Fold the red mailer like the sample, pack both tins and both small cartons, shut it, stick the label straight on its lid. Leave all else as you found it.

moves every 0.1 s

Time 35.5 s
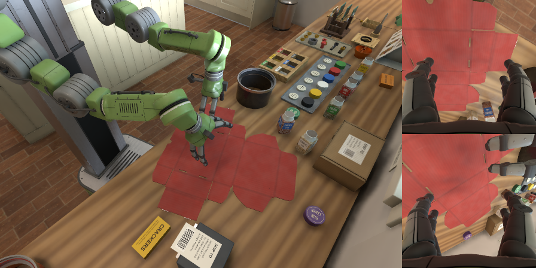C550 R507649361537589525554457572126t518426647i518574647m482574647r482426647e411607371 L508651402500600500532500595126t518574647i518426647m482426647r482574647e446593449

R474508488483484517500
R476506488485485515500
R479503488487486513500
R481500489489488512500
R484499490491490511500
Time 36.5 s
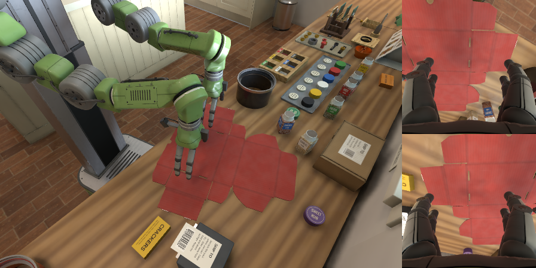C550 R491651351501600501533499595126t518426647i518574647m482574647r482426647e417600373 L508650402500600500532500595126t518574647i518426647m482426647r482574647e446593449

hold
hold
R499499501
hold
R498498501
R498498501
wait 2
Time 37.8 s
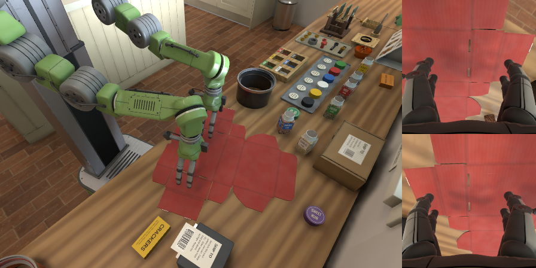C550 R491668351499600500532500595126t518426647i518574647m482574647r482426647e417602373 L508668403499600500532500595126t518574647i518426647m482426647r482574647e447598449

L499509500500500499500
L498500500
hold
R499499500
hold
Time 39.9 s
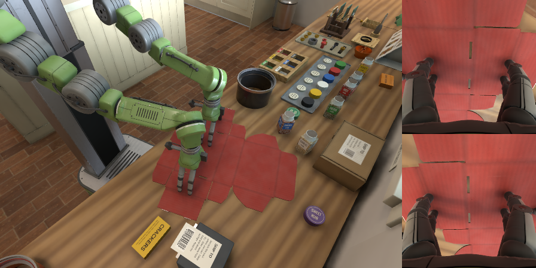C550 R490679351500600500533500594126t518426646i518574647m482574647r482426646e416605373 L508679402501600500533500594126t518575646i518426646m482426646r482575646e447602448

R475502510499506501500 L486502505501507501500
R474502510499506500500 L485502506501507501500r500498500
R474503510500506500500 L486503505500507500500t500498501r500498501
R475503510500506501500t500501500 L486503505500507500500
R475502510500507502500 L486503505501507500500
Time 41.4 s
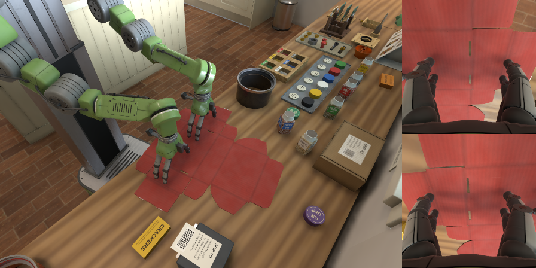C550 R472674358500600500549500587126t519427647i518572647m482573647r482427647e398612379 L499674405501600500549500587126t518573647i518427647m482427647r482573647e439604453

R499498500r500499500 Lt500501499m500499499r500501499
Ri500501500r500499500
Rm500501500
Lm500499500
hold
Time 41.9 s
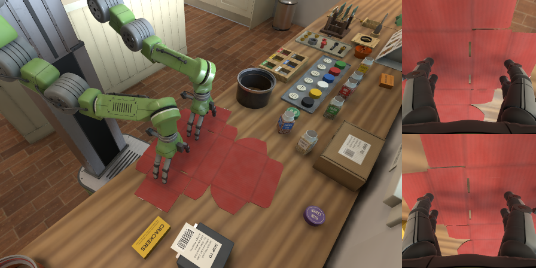C550 R472674358499600500549501587126t519426647i518574647m482574647r482426647e398612379 L499674405500600500549500587126t518574646i518426647m482426646r482574646e438604453

hold
hold
hold
R500500500
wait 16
R500499502t500506500i500495500m500494500r500506500 L498499503t500494500i500506500m500506500r500494500
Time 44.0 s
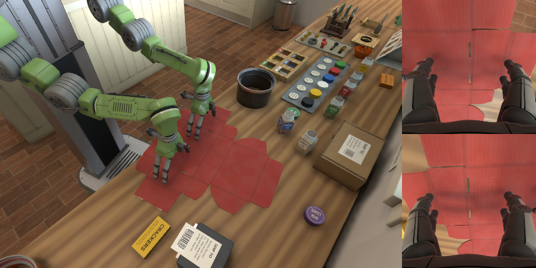C550 R473674358499600500549501587126t519426647i518574647m482574647r482426647e398612379 L499674405500600500549500587126t518574646i518426647m482426647r482574646e438604453

R501500504t500511500i500489500m500489500r500511500 L497499506t500488500i500511500m500511500r500488500
R502500504t500511500i500489500m500489500r500511500 L496499507t500488500i500511500m500512500r500488500
R501500504t500509499i500490499m500489499r500511499 L496498507499499500500t500490500i500510500m500511500r500489500
R501500504500499500500t500506499i500490499m500489499r500511499 L495499507t500494500i500511500m500511500r500488500
R501500505t500506500i500489500m500489500r500511500 L495499507499500501500t500495500i500511500m500511500r500488500
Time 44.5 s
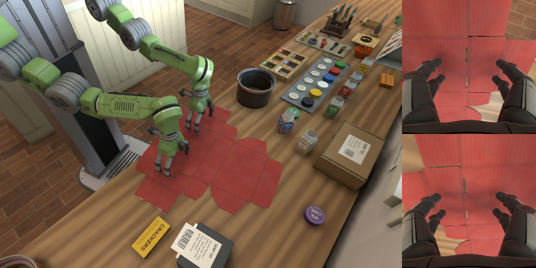C550 R474675360499600500548501588099t519441646i518556646m482555646r482444646e399612380 L497674409500600499549501587098t518558647i518444647m482444647r482555647e436605456

R502500504t500506500i500488500m500488500r500512500 L496499507t500496500i500510500m500511500r500488500
R502500504t500507500i500488498m500487496r500513497 L496499507t500494500i500510500m500511499r500488497
R502500504t500508500i500488494m500488493r500512494 L495500508t500493500i500511496m500511494r500488492
R501500504t500508500i500487488m500487487r500513487 L495499507499499500500t500491500i500511492m500512490r500487487
R501500504t500509499i500487486m500488488r500512487 L496499507t500491498i500512486m500513485r500488487
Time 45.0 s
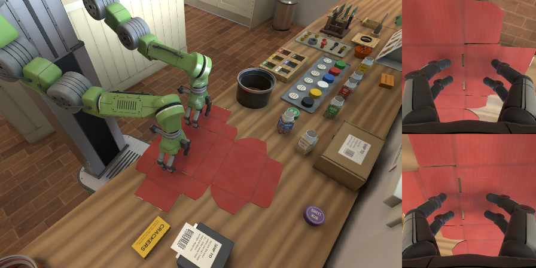C550 R475675362499600500548501588068t519452647i518536638m482535637r482464638e400612380 L495674412499600498548502588071t518547647i518461642m482462640r482535637e433606459

R501500504t500509495i500489490m500489491r500511490 L496499507t500491495i500511487m500511489r500490491
R502500504t500509491i500490495m500490496r500510496 L495499507500500501500t500491491i500510491m500510493r500490496
R502500504t500510488i500492499r500508499 L495499507t500491488i500510496m500508498
R502500504t500511488i500494499 L496499507t500489489i500504499
R502500504t500510493 L496499507499500500500t500491493i500505500
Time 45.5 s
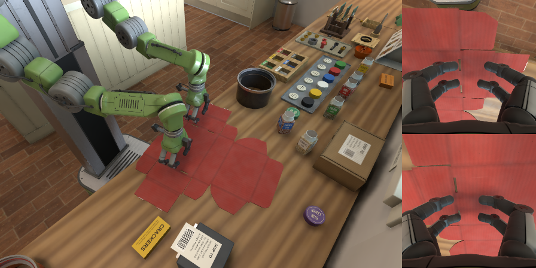C550 R476675364499600500548501588039t519469632i518523631m482524631r482477631e401611381 L493673416499600497548503588041t518531633i518474631m482476631r482523631e431606461

R502500504t500508497 L495499507t500492497
R501500504500499500500t500506499 L495499507t500502502i500501500m500501500r500499500
R501500504t500495503i500497499m500496499r500503499 L495499507t500497498i500508497m500508497r500493497
R502500504t500502500i500501500m500499500r500500499 L496499507t500497499i500501500m500501500r500500499
R502499504t500503499i500501500r500499500 L496499507499500501500t500494498i500504499m500503499r500497499
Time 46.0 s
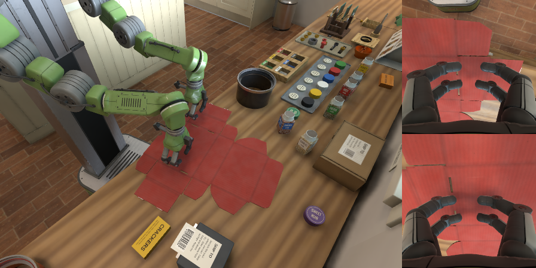C550 R478676366499600500548501588033t519473632i518522630m482522630r482478630e402611381 L491673419499600497548504588030t518525630i518480630m482480630r482520629e428607464

R502499504 L496499507t500497500i500497501m500496501r500503501
R502500504m500501500 L495500507m500497501
R502500504 L495499507500499500500
R501500504 L496499507
R501500504 L495499507
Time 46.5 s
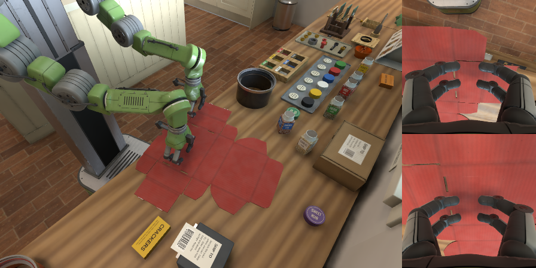C550 R479676368499600500547501588030t519477630i518523630m482523631r482477631e403611382 L489673423498600496547505588030t518523631i518477630m482477631r482522630e426607466

R501500504 L495499507499500500500
R502500504 L495499507
R502500504500499499500 L496499506499500501500
R502500504 L495499507
R501500503 L496499507
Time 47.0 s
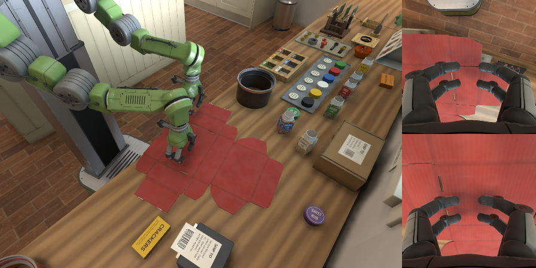C550 R480676370500600500547500588030t519477630i518523630m482523631r482477631e404611382 L487673426497600494547507588030t518523630i518477630m482477631r482522630e423607469

R501500503 L495499507
R501500504 L495499507
R502500504 L495499507499500500500
R502500504 L496500507
R502500504 L496499506
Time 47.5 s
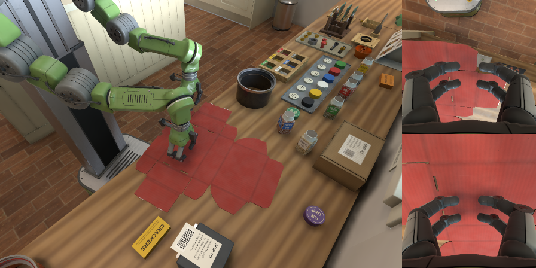C550 R482677372500600500547501588030t519477630i518523630m482523631r482477631e405610383 L486673429497600493547508588030t518523630i518477630m482477631r482522630e420607471

R502500504 L495499507500499501500
R502499503 L495499506
R500499502 L497499504
hold
hold
L499500500
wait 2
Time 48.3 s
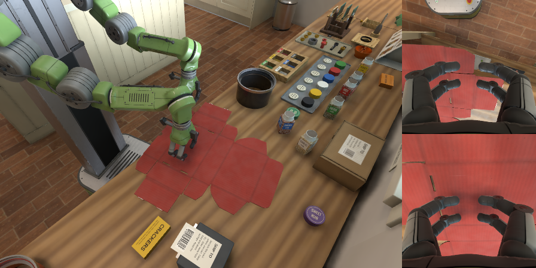C550 R482677373500600500547500588030t519477630i518523630m482523631r482477631e406610383 L484673432496600493546508588030t518523630i518477630m482477631r482522630e418607472

R500511501 L499516500
R500521502 L499531500
R499522501 L499529500
R500515500 L500516500
R498508500 L499506500
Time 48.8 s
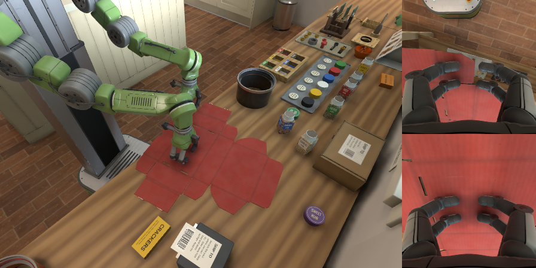C550 R483683373500600500547500588029t519477630i518523630m482522630r482477630e407611383 L484682432495600493546508588030t518523630i518477630m482477631r482522630e419610472

L499502500
Ri500500502 L500501500
Rt500499501
Rt499499502m500502502 L499500499
R497508500i500501503r500499502 L497500495
L496500491499500500500
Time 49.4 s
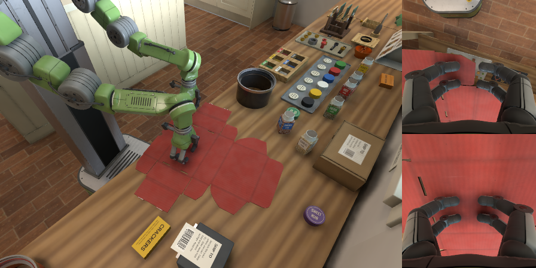C550 R483683373500600499547500588029t518477630i518522629m482522630r482477630e407611383 L484683432496600493546508588030t518523630i518477630m482477630r482522630e419610471

Rt500499502 L497497493493501504500
R497508500m500503502 L499494497487500507500
Rt500499502 L500491499484500509500r500499500
Ri500502503r500499502 L500488499485500508500t500498499r500498500
Rt500499502m500503503 L499485497490500505500t500497499
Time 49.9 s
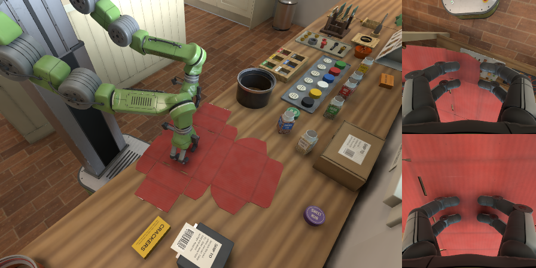C550 R483683373500600499547500588029t518477630i518522630m482522630r482477630e407611383 L483680429486595474545530584033t518525631i518477630m482477631r482525631e420610472

Rm500504503 L498483494t500496499r500497500
Rr500499502 L497483492
Rt501499502i500503503 L496484490t500495499r500496499
Ri500503504 L494486488
Ri500504504m500505503r500499502 L494488488t500495499r500496499
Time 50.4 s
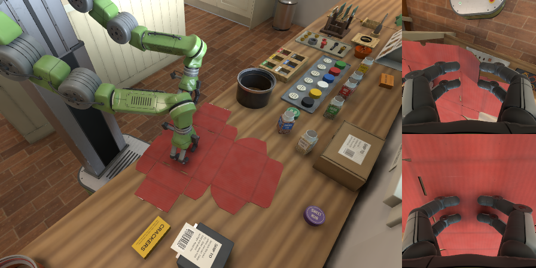C550 R483683373500600499547500588029t519477630i518522630m482522630r482477630e407611383 L481672427485594471544533583031t518524630i518477630m482477631r482524630e420607473

L499491498500500500500
L506496509501500500500
L510509516t500500501r500500501
Rt500498502i500504503 L509523516t500502500r500502500
Rt500497502i500505503m500505502 L505531511t500503500r500502500
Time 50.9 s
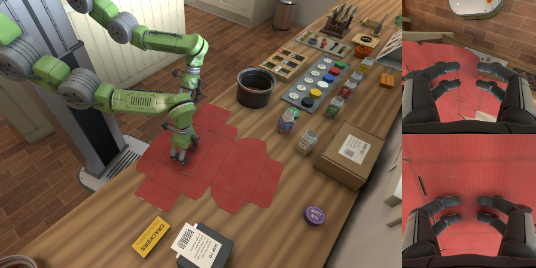C550 R483683373501600500547500588028t519478631i518522630m482523631r482477631e407611383 L484674431484595471544533583028t518521631i518477630m482477631r482521630e421607473

L502529502t500502500
Rt499497502 L497518493
L493505486
L491493482
Rt500497502 L490485481
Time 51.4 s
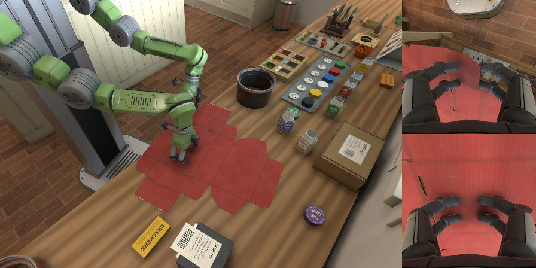C550 R483683373501600500547500588029t518478631i518522630m482523631r482478631e407611383 L482681427485595472544532584030t518523631i518477630m482477631r482523630e421610472

L489478479
Ri500506503 L487476476500500500500
Rt500496502i500506504r500498502 L484480470
L482489466
Rm500504503 L482502467497500502500r500499501
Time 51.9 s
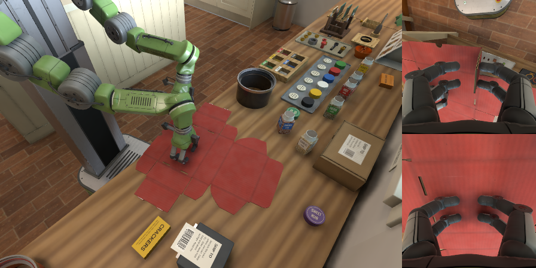C550 R483683373501600499547500588029t518477631i518522630m482523630r482477631e407611383 L474671414485595472544532584031t518523631i518477630m482477631r482523630e418607471

Rr500497501 L485514470495500503500
L490523480
Ri500507504 L495525490498500501500
L498517496
Lr500501500
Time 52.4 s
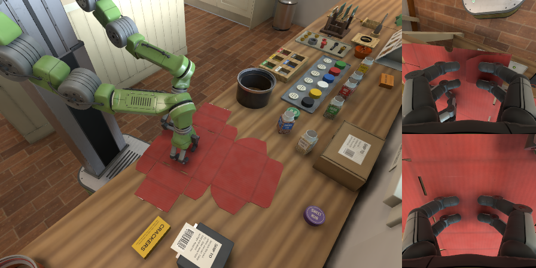C550 R483683373501600500547500588030t518477631i518522630m482523631r482477631e407611383 L470679405483593468544537582030t518523630i518477630m482477631r482522630e419610469

hold
Lr500502500
Ri500508504 L499500499500500500500
Rt500498502 L498481497503500498500
L499461497506500496500t500500501
